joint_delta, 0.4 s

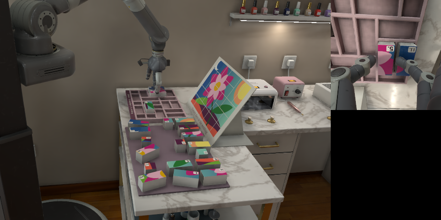R joints -15 66 -16 76 10 48 -77, 708 62 72, 1 1 -100, 57 82 1, 42, tips 0 -34 176, 30 120 161, 0 32 178, -30 123 158. Torso joints 869. Base. Camera -403 -1050 717, 66 61 -44, 70 -71 6

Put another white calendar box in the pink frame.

R495458489540497510517535t500478500i500505496m500522500r500501499 B500500500
